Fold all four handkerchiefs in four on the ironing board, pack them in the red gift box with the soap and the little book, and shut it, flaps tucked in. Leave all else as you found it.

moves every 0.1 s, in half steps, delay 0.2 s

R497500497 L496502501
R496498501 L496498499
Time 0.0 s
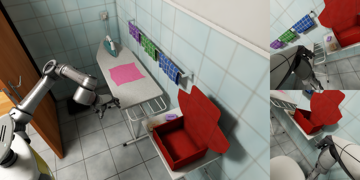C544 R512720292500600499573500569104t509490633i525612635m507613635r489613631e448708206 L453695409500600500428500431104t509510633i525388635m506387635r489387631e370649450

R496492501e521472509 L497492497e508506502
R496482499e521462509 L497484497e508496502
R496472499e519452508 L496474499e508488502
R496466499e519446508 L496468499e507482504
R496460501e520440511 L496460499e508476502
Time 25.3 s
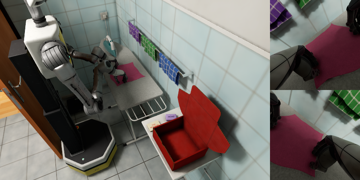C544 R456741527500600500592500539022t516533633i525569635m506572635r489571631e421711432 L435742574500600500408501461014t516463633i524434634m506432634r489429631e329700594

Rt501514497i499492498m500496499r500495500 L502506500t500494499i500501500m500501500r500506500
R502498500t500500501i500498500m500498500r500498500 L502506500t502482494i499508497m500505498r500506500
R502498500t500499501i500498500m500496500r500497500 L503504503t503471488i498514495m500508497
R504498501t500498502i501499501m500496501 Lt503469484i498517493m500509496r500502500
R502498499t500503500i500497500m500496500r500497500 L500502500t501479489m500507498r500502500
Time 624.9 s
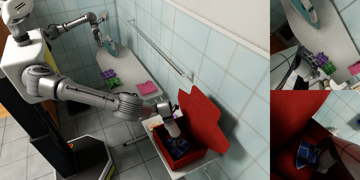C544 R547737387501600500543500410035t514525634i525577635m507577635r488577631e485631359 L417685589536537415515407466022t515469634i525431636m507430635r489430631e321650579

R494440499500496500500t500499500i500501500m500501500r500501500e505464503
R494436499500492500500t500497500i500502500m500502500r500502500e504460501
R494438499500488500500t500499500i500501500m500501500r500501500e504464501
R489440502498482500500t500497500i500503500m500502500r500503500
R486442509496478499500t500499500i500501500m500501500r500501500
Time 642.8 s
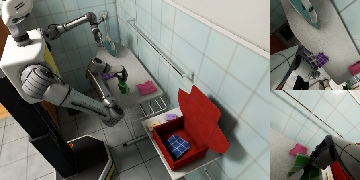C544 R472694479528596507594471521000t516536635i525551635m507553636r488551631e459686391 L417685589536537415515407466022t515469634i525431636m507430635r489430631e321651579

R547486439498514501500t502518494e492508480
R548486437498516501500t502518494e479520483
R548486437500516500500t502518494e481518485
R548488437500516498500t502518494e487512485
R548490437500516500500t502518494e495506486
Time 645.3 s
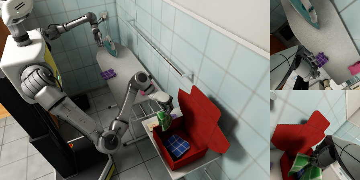C544 R537687399523596485582472450000t516537635i525551635m507553636r488551631e458679348 L417685589536537415515407466022t515469634i525431636m507430635r489430631e321651579

R542502436499520496500t502518494
R539504437499520496500t502518494
R537506439499520498500t502518494e522482513
R537518437497520497500t502518494
R536532434495518495500t502518494
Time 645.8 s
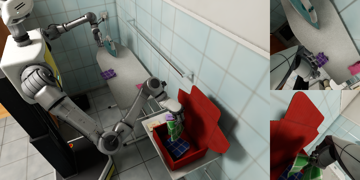C544 R548688383521596480571471436000t516537635i525551635m507553636r488551631e460676346 L417685589536538415515407466022t515469634i525431636m507430635r489430631e321651579

R530548441495518495500t502518494
R523558454496516493500t502518494
R515562473495512495500t502518494
R508560485495506495500t502518494
R501554494497504497500t502518494e506510528
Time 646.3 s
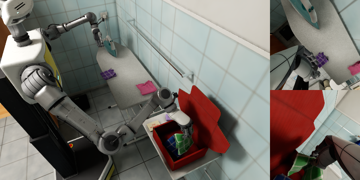C544 R557700370521594473559466427000t516537635i525551635m507553636r488551631e459677347 L417685589536538415515407466022t515469634i525431636m507430635r489430631e321651579

R499548494499502498500t502518494
R499540494499502498500t502518494
R499536496499502498500t502518494
R499526498t502518494
R499516498t502518494
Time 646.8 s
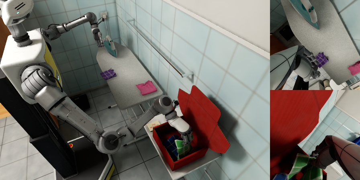C544 R557711369522593470556463426000t516537635i525551635m507553636r488551631e458680349 L417685589536538415515407466022t515469634i525431636m507430635r489430631e321651579

R499506498t502518494
Rt502518494
Rt502518494
Rt502518494
Rt502518494
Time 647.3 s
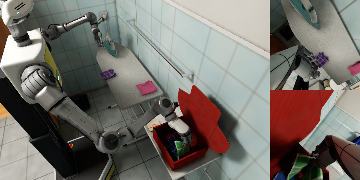C544 R557713369523593470556462426000t516537635i525551635m507553636r488551631e457681350 L417685589536537415515407466022t515469634i525431636m507430635r489430631e321651579

Rt502518494
Rt502518494
Rt502518494
Rt502518494
Rt502518494
R497502497t502518494
R497504497t502518494
R499508498499502498500t502518494
R499514498497502497500t502518494
R497518497495502497500t502518494
R496522499493502494500t502518494
R496524501493502494500t502518494
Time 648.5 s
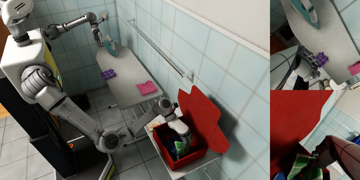C544 R557715369524592467555460427000t516537635i525551635m507553636r488551631e457682351 L417685589536538415515407466022t515469634i525431636m507430635r489430631e321651579

R495524503t502518494
R492522506t502518494
R491522510502500500500t502518494
R491522514504500501500t502518494
R490522516505500503500t502518494
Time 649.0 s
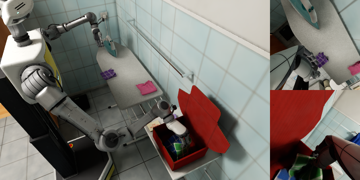C544 R556721371526590465553456427000t516537635i525551635m507553636r488551631e456684354 L417685589536538415515407466022t515469634i525431636m507430635r489430631e321651579

R491520514505500503500t502518494
R491518512507502506500t502518494
R491520512511502507500t502518494
R491518512511502507500t502518494
R491518512511502507500t502518494e512496527
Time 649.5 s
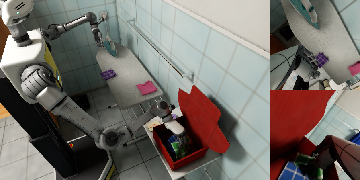C544 R554727376521593471554464424000t516537635i525551635m507553636r488551631e455686357 L417685589536538415515407466022t515469634i525431636m507430635r489430631e321651579

R491518512511500507500t502518494
R491518512510500509500t502518494
R491520512512500509500t502518494
R491518512514500509500t502518494
R491518512514500509500t502518494
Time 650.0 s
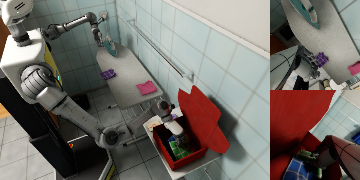C544 R552731380515597479556474421000t516537635i525551635m507553636r488551631e455687359 L417685589536538415515407466022t515469634i525431636m507430635r489430631e321650579

R491518510512500509500t502518494
R493518511512500509500t502518494
R493518511513500507500t502518494
R494516507513500507500t502518495
R495514505511500507500t502518495
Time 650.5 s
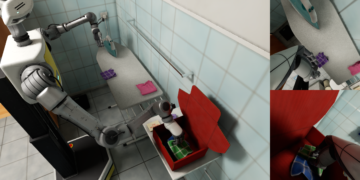C544 R550736385506599491557489419000t516537635i526551635m507553636r488551631e454688361 L417685589536538415515407466022t515469634i525431636m507430635r489430631e321650579

R496508501t502518494
R496504499503500503500t502518494
R499502498t502518494
Rt502517494
Rt502517494
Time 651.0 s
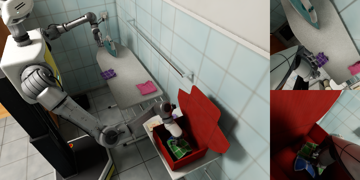C544 R549738385503600496558495418000t516537635i526552635m507554637r488551631e454688361 L417685589536538415515407466022t515469634i525431636m507430635r489430631e321650579

Rt502518494
Rt502518494
R497502497t502518494
R497502497499498498500t502518494
R496502499497496497500t502518494
R496502499495494497500t502518494
R496504501495490495500t502518494
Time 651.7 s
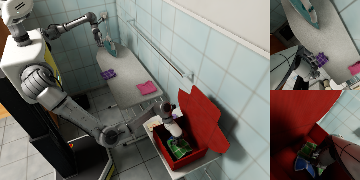C544 R549738386505600494559492420000t516537635i526552635m507553636r488551631e454688361 L417685589536538415515407466022t515469634i525431636m507430635r489430631e321650579

R496504501494488492500t502518494
R494504501492486492500t502518494
R496502501490486491500t502517495
R496502499493490494500t501514496i498496498m499497497r500503500
R497502497497494497500t501509498i499502499m499501498r500505500
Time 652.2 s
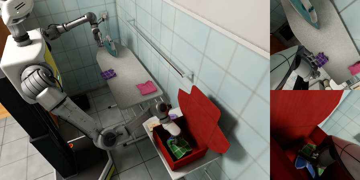C544 R549738386512598487567482428000t516537635i526552635m507553636r488551631e452689358 L417685589536538415515407466022t515469634i525431636m507430635r489430631e321650579

Rt500503499i500511501m500507499r500509500
Rt501504499i499505500m500504499r500506500
R499500496502500500500t500499500i499506500m500507500r500506500
Ri500502500m500503500
Rt499495500i500505500m500505500r500506500
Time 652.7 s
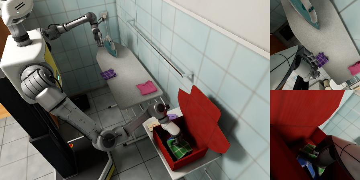C544 R549738386513598486568481429003t517541634i525560635m506560635r488560631e451690357 L417685589536537415515407466022t515469634i525431636m507430635r489430631e321651579

Rt500498500i500501500m500501500r500502500
Rt499495500i500504500m500504500r500504500
R499502498502500500500t500498500i500502500m500502500r500502500
Rt499495500i500505500m500505500r500505500
R499500498503500503500t500499500i500502500m500502500r500502500
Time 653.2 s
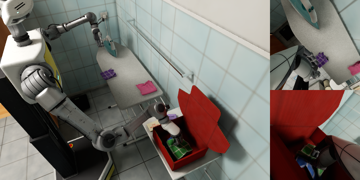C544 R549738386513598487568482429014t516535634i525566635m507566635r488566631e451690357 L417685589536537415515407466022t515469634i525431636m507430635r489430631e321651579

R499498498505500505500t499496500i500504500m500504500r500504500
R498494500507500506500t500498500i500502500m500501500r500502500
R496486501508502508500t499495500i500504500m500504500r500505500
R493478504510502511500t500498500i500501500m500502500r500501500
R493468504510502509500t499496500i500504500m500505500r500504500e522486513
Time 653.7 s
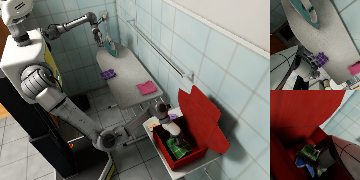C544 R548736387507599493568490428025t515530634i525571635m507571635r488572631e452689357 L417685589536538415515407466022t515469634i525431636m507430635r489430631e321651579

R493460503508500508500t500499500i500502500m500502500r500501500e523482507
R492450500507498506500t499496500i500505500m500504500r500504500
R492442500505494505500t500498500i500501500m500501500r500501500
R489440502503490503500t499495500i500504500m500504500r500504500
R487442503501488502500t500498500i500501500m500501500r500502500
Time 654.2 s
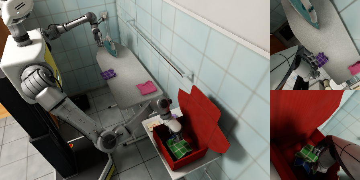C544 R546723389502600499571498429033t515526634i525575635m507576635r488576631e454686354 L417685589536537415515407466022t515469634i525431636m507430635r489430631e321651579

R484444507500484500500t499496500i500504500m500504500r500504500
R481446510499480498500t500499500i500501500m500501500r500501500
R478452513497482497500t499496500i500504500m500504500r500504500
R481460512497484497500t500499500i500501500m500501500r500501500e516486504
R485468511498486500500t499497500i500503500m500503500r500503500e517486506
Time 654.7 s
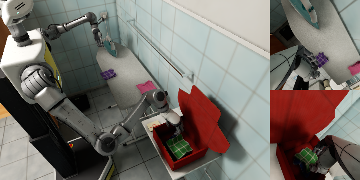C544 R542710392503600498580496440041t514522634i525579635m507579635r488580631e454684349 L417685589536537415515407466022t515469634i525431636m507430635r489430631e321651579

R486476509500490500500e516490510
R490484506500494500500
R494490501500496500500
R496496499
hold
